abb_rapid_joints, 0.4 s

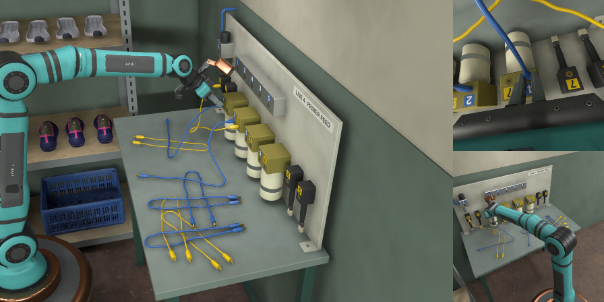R joints -13 6 97 -19 36 27, 854 137 158, 68 -4 -73, 6 100 0, 11. Camera 278 -1407 983, 31 79 -53, 94 -35 2
MoveAbsJ [-12.8,6.3,97.0,-19.0,36.0,27.5], vmax, fine, tool0;
g_MoveTo 11.2;

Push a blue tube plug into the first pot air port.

MoveAbsJ [-12.8,6.1,97.3,-19.3,35.2,27.9], vmax, fine, tool0;
g_MoveTo 26.2;
